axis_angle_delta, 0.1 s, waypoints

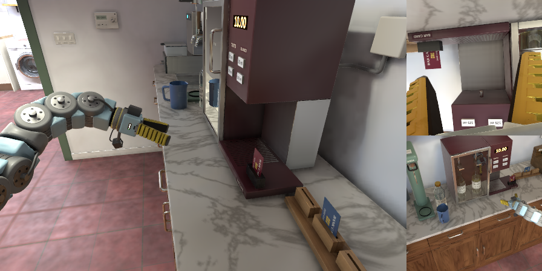R 615 149 101, 79 -48 -39, 45 88 -17, 92. Base. Camera 306 -429 433, 54 71 -46, 80 -60 0

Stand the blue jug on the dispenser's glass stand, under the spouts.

position: -2.0 3.9 -0.5; rotation: 0.53 -0.14 -0.84 13.7; gripper: 9.2
base: 0.0 0.0 0.0
